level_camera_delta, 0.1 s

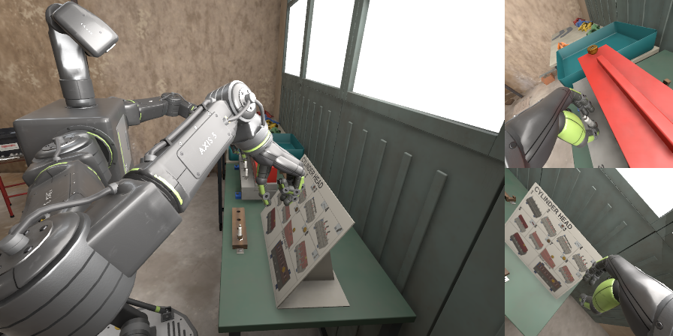R 60 267 452, -1 100 0, 94 1 34, 25, tips 15 27 124, 24 67 126, 6 67 125, -10 40 66, -21 39 60. L -23 478 1207, 27 96 2, 8 0 -100, 30, tips 15 -24 124, 23 -69 125, 6 -70 125, -10 -40 66, -21 -39 60. Base. Camera 1403, 1 40 92, 100 -3 0

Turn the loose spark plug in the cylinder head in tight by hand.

R501500500500500500501t500500500i500500500m500501500r500500500l500500500 L491500508500500500499t500500500i500499500m500500500r500500500l500500499 B500500500
